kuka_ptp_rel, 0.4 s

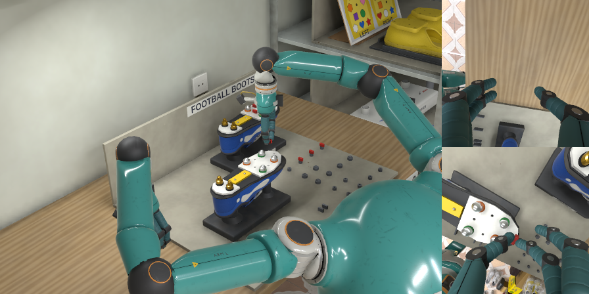R joints 145 41 -82 69 -66 101 -77, 548 -16 201, 0 0 -100, 75 -66 0, 17, tips 0 -10 147, 12 40 147, -12 7 146. L joints 141 122 -83 114 -68 112 49, 349 457 177, 0 -1 -100, 91 41 0, 62, tips 0 40 145, 12 -39 146, -12 -39 147. Torso joints 333. Base. Camera -741 850 1076, 76 -42 -50, -51 -86 -5

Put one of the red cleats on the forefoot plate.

R: PTP_REL {A1 2.20, A2 -7.79, A3 0.89, A4 -1.26, A5 1.58, A6 -0.96, A7 11.36}
R: GRIP(1.3)
L: PTP_REL {A1 0.00, A2 -0.05, A3 0.00, A4 0.00, A5 0.01, A6 0.00, A7 0.05}
L: GRIP(62.8)
